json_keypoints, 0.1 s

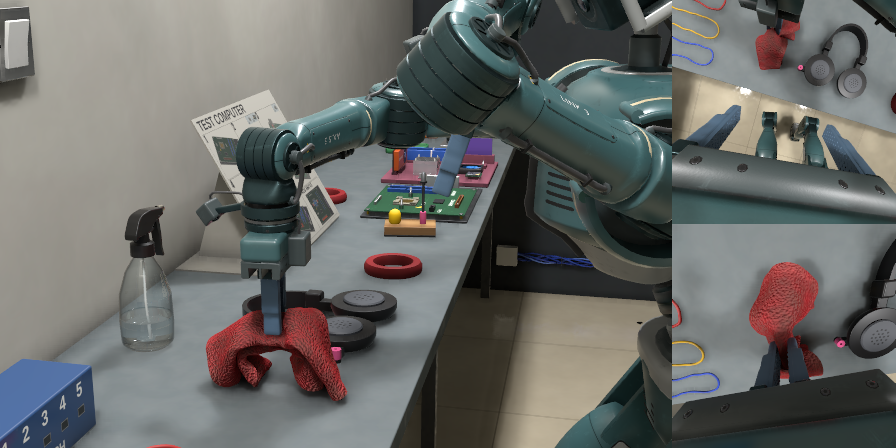R 479 144 90, -1 -1 -100, -10 -99 2, 11. L 272 103 268, 31 -2 -95, -9 -100 0, 110. Base. Camera 303 1245 510, 9 -96 -26, -100 -9 -1
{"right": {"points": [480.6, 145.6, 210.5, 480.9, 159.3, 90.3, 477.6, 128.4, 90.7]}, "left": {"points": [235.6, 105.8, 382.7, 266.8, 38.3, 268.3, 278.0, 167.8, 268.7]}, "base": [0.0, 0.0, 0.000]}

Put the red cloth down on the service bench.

{"right": {"points": [481.3, 145.1, 172.5, 481.4, 156.2, 52.3, 478.8, 130.5, 52.7]}, "left": {"points": [235.7, 105.8, 382.5, 266.8, 38.2, 268.1, 278.1, 167.7, 268.5]}, "base": [-0.2, -0.1, 0.000]}
